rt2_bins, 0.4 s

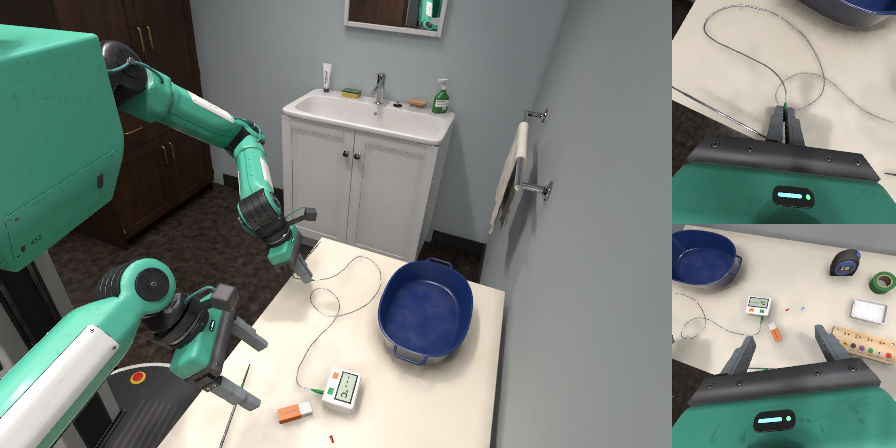R 504 -143 187, 62 14 -77, 22 -97 0, 88. L 493 218 53, 50 5 -87, 10 -99 0, 5. Base. Camera 663 -479 704, -12 81 -57, 98 19 5

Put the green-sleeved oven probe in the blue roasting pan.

0 128 128 128 128 128 128 51 168 113 171 127 128 122 254 128 128 128
